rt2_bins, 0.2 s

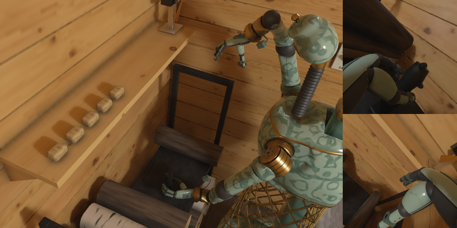R 328 -26 653, 0 0 -100, 100 0 0, 81, tips 13 -10 103, 18 89 104, 3 90 105. L 441 155 91, 91 -41 -9, -41 -91 0, 44, tips 13 -11 105, 18 -67 105, 4 -67 105. Camera 158 947 1235, 27 -70 -66, -91 -41 7

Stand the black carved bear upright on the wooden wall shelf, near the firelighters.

0 128 128 128 128 128 128 0 128 128 128 128 128 128 128 128 128 128 128 128 128 128 128 116 128 128 128 128 128 128 128 128 128
